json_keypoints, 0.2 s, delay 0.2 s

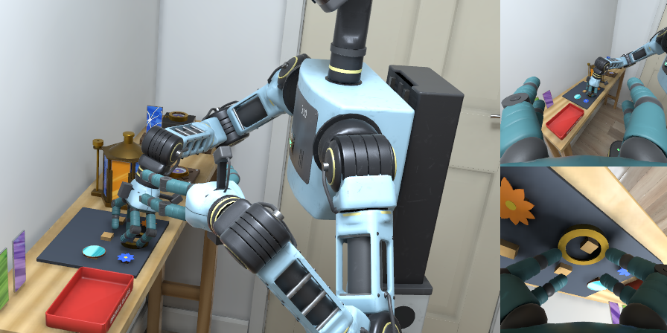R 445 -112 881, 31 11 -94, -35 94 -1, 51, tips 19 -33 117, 19 33 117, -19 29 113, -19 -29 113. L 343 266 1185, 33 -94 -11, -94 -33 -3, 112, tips 19 66 131, 19 -66 131, -19 -66 131, -19 66 131. Base. Camera 412 1252 1632, -15 -91 -38, -99 12 10
{"right": {"points": [406.9, -125.1, 994.1, 457.0, -144.6, 881.2, 432.0, -78.7, 880.8], "thumb": [18.6, -33.2, 116.8], "index": [18.6, 33.5, 116.7], "middle": [-18.6, 29.4, 113.5], "ring": [-18.6, -29.3, 113.4]}, "left": {"points": [303.4, 378.9, 1197.7, 281.1, 244.7, 1182.7, 405.3, 288.2, 1186.7], "thumb": [18.6, 66.1, 131.0], "index": [18.6, -66.1, 131.0], "middle": [-18.6, -66.1, 131.0], "ring": [-18.6, 66.2, 131.0]}, "base": [0.0, 0.0, 0.000]}

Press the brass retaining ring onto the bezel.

{"right": {"points": [406.9, -125.2, 993.4, 453.3, -134.3, 880.5, 436.2, -89.1, 880.2], "thumb": [18.6, -26.1, 113.8], "index": [18.6, 23.3, 113.3], "middle": [-18.6, 21.1, 110.3], "ring": [-18.6, -21.0, 110.2]}, "left": {"points": [303.7, 378.9, 1197.7, 281.4, 244.7, 1182.7, 405.6, 288.2, 1186.7]}}
